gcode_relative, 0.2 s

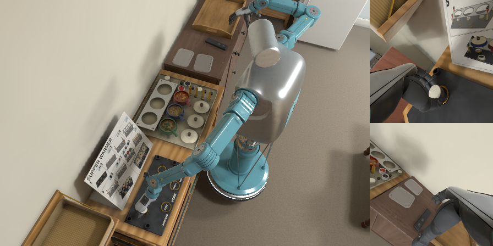R 360 -443 338, 0 0 -100, 99 17 0, 96, tips 15 -12 123, 21 106 124, 4 106 125. L 277 769 49, -1 0 -100, -16 -99 0, 31, tips 16 -22 124, 24 -68 125, 6 -67 125. Base. Camera -125 1131 1579, 26 -50 -82, -86 -50 3

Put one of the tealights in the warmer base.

T2 G91 G1 X2.1 Y0.0 Z-2.8 A0.0 B0.0 C0.0 S16.6
